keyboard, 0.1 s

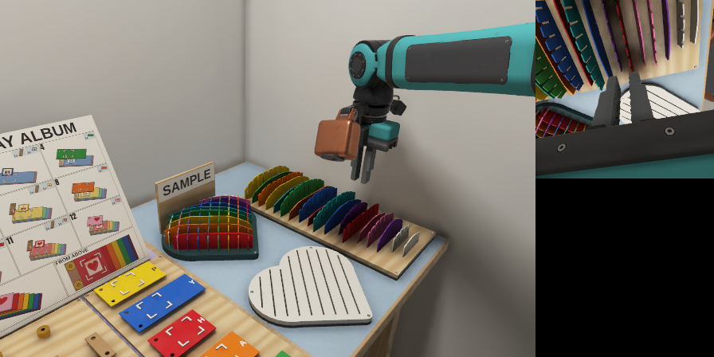R 202 345 739, -1 100 0, 75 0 -66, 12. Base. Camera 482, 1 44 90, 100 -3 0

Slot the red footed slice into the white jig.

> f1
